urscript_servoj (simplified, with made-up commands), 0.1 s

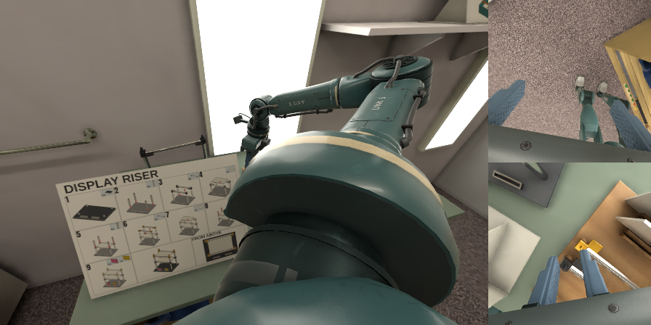R joints 57 111 -78 105 -79 61 -5, 279 -563 151, 14 5 -99, -4 -100 -6, 27. L joints 119 68 -107 107 -77 97 -142, 415 339 300, 0 0 -100, 0 -100 0, 110. Torso joints 482. Base. Head -64 38. Camera 67 -77 572, 34 -71 -62, -90 -44 0
right: servoj([0.9929, 1.9448, -1.3580, 1.8404, -1.3834, 1.0637, -0.0875])
right: rq_move(192)
left: servoj([2.0853, 1.1844, -1.8689, 1.8695, -1.3362, 1.6887, -2.4709])
left: rq_move(0)
set_torso([0.482])
set_base([0.000, 0.000, 0.0000])
set_head([-1.1173, 0.6691])

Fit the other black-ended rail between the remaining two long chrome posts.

right: servoj([0.9894, 2.0218, -1.4142, 1.8876, -1.3839, 1.0681, -0.4188])
left: servoj([2.0866, 1.1843, -1.8681, 1.8691, -1.3353, 1.6904, -2.4709])
set_base([0.000, 0.000, -0.0001])
